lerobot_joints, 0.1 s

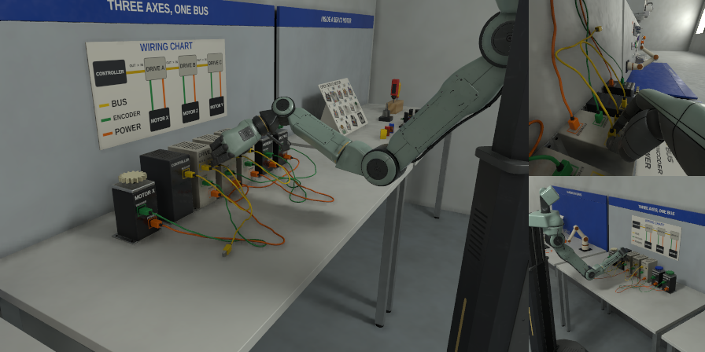R joints -50 32 83 46 -73 -114, 438 648 145, 43 68 -59, -85 53 -1, 2, tips 21 40 148, 22 68 150, 8 54 76, -14 52 68. Torso joints 614. Base. Camera -804 575 521, 94 -6 -32, -6 -100 0
{"j1.pos": -49.8, "j2.pos": 32.2, "j3.pos": 82.9, "j4.pos": 45.7, "j5.pos": -72.5, "j6.pos": -114.0, "grip.pos": 1, "thumb_x.pos": 21.5, "thumb_y.pos": 40.4, "thumb_z.pos": 147.9, "index_x.pos": 21.6, "index_y.pos": 68.4, "index_z.pos": 150.4, "middle_x.pos": 8.3, "middle_y.pos": 54.0, "middle_z.pos": 76.2, "ring_x.pos": -13.7, "ring_y.pos": 52.1, "ring_z.pos": 67.5, "t1.pos": 614.0, "forward.pos": 0.0, "left.pos": 0.0, "turn_left.pos": 0.0}

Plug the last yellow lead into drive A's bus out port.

{"j1.pos": -49.8, "j2.pos": 32.2, "j3.pos": 82.3, "j4.pos": 45.9, "j5.pos": -71.0, "j6.pos": -114.3, "grip.pos": 0, "thumb_x.pos": 22.0, "thumb_y.pos": 47.4, "thumb_z.pos": 145.4, "index_x.pos": 23.1, "index_y.pos": 59.9, "index_z.pos": 147.4, "middle_x.pos": 8.2, "middle_y.pos": 54.0, "middle_z.pos": 76.3, "ring_x.pos": -13.7, "ring_y.pos": 52.1, "ring_z.pos": 67.6, "t1.pos": 614.0, "forward.pos": -0.1, "left.pos": 0.0, "turn_left.pos": 0.0}
